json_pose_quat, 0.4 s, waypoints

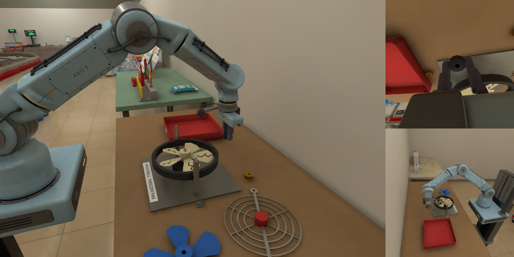R 685 19 87, 0 1 -100, 2 -100 -1, 27. Base. Camera 356 -621 429, 28 87 -41, 95 -31 -2
{"arm": {"position": [0.685, 0.019, 0.087], "rotation": [0.003, -1.000, -0.008, 0.001], "gripper": 0.027}, "base": [0.000, 0.000, 0.000]}

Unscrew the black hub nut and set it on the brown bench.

{"arm": {"position": [0.695, 0.023, 0.018], "rotation": [0.006, -0.989, 0.150, -0.002], "gripper": 0.018}}
